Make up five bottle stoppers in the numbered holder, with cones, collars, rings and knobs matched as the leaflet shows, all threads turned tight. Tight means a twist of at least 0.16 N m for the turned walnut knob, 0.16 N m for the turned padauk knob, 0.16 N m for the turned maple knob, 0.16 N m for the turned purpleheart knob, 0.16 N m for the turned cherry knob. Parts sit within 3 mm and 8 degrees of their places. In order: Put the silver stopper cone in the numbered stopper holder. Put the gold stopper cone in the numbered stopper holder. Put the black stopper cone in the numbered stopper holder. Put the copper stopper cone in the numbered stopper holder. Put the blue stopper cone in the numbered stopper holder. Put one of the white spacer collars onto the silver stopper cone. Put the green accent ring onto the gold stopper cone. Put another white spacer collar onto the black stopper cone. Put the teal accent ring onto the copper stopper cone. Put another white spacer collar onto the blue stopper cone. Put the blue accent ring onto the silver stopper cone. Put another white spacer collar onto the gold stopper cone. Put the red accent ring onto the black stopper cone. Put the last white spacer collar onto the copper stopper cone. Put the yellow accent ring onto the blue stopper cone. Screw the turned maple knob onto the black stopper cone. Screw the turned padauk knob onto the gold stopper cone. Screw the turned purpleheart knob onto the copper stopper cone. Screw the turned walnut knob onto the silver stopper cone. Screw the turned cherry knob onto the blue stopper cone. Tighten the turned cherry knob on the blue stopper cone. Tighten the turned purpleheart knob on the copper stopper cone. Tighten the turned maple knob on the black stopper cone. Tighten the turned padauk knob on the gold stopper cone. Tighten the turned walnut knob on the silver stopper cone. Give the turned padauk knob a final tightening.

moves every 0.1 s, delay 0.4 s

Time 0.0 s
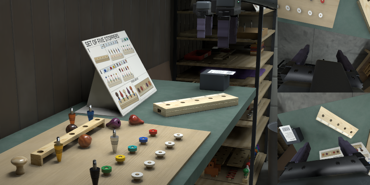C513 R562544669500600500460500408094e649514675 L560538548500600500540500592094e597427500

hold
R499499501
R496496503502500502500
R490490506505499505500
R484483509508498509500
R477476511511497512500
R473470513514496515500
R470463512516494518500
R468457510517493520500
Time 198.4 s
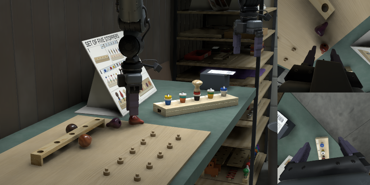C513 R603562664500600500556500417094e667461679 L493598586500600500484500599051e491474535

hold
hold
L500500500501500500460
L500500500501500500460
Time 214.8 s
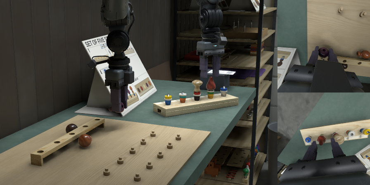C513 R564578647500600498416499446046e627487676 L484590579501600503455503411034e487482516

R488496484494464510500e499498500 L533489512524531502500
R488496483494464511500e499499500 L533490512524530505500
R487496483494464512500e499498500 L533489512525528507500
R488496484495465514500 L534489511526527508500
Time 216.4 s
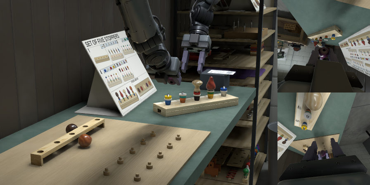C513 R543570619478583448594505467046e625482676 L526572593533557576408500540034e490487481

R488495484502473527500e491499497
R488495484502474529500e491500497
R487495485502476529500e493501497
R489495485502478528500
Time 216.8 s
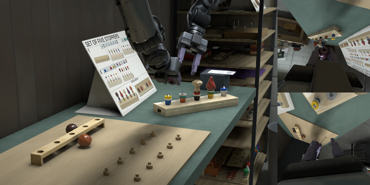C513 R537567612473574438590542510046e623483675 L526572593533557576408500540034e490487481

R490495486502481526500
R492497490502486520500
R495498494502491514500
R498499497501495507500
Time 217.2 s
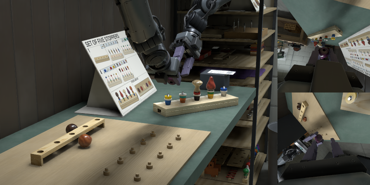C513 R532565605469564429554573542046e619483674 L526572593533557576408500540034e490487482

hold
hold
hold
R498504495
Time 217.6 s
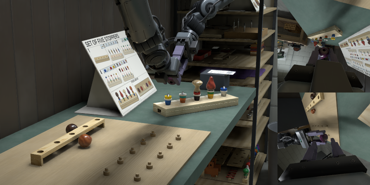C513 R529564601467557425523582552046e617484672 L526572593533557576408500540034e490487482

R495508489
R494509487
R494509488
R495509488
R495509487
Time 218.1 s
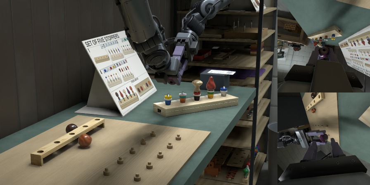C513 R529565600467557425523582552046e616485672 L526572593533557576408500540034e490487482

R495508489
R496507491
R498504495
hold
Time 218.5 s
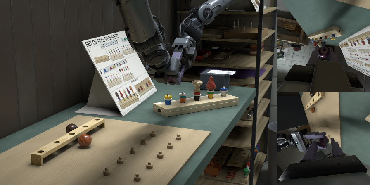C513 R526569594467557425523582552046e612489669 L526572593533557576408500540034e490487482

hold
R500500500501500500460
R500500500501500500460
R500500500500500500460
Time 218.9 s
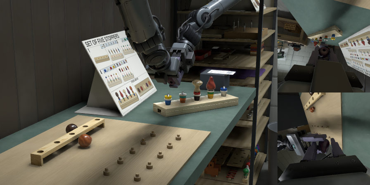C513 R524572590467557425523582552046e609491667 L526572593533557576408500540034e490487482

R500500500500500500460
R500499500500500500466
hold
hold
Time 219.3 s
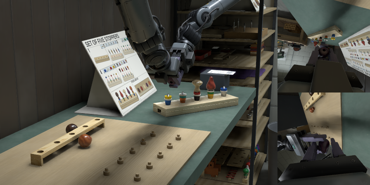C513 R524572590467558425523582553044e609491667 L526572593533557576408500540034e490487482

hold
hold
hold
hold
L500500500500500500522
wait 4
L500500500
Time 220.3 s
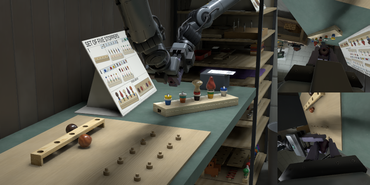C513 R524572591467558425523582553033e609491667 L526572593533557576408500540034e490487481

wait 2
R503495507 L497495493
R506490515501499501500 L492489484499500500500
R508491520505495505500 L480489478496499500500
R508495521511490510500 L470493475492498501476
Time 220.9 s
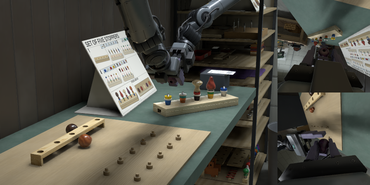C513 R524572591467558425523582553033e609491667 L526572593533557576408500540056e490487481

R506499520517483514500e494472503 L458503479486497502500e499481494
R505503518521478517500e488469499 L451513485481495502500e493484512
R504504517522476518500e487471497 L447518489479494502500
R506506517521475517500e486472495 L448519488479494503500
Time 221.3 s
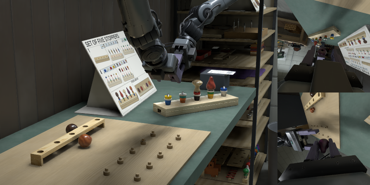C513 R527569596467559426519581556033e612487670 L521569587532559574408501539056e491483475

R506506517520474515500e486477495 L447519488479494504500
R505505518520473514500e492485495 L446519488479493505500
R505506518520471513500e493492497 L447519489480492505500
R505506517519470512500e492491496 L447519488480492505500
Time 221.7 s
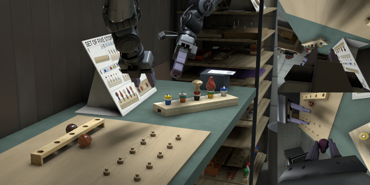C513 R529569604472572437480560577033e609475670 L501573579526577559405507531033e489476477

R505505517519470510500e490488494 L446518488480492506500
R505505518518469509500e491491494 L448517489481492507500
R505505518517468508500e491494493 L453516489482493507500
R505505518517467506500e490494492 L459516491484494506500e508518547
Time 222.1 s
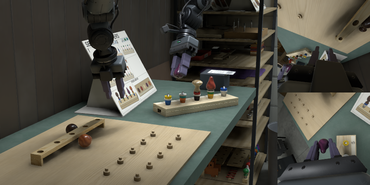C513 R532572612479584450437527573033e605467668 L477581574516592535402509519032e486473491

R505504518516467504500e488492490 L474516496490496505500e508520532
R506504517515466503500e488492490 L490517497
R506504517515466502500e485490486 L496510499
R505505517514466500500 L499504500
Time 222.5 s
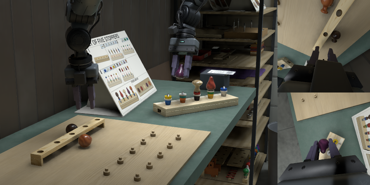C513 R534574620486593467408499538033e601464665 L455589569504599509400504505032e485475512

R504504516512468498500
R504505514511472498500 L500500500
R503508509507482498500
R502510505503492499500
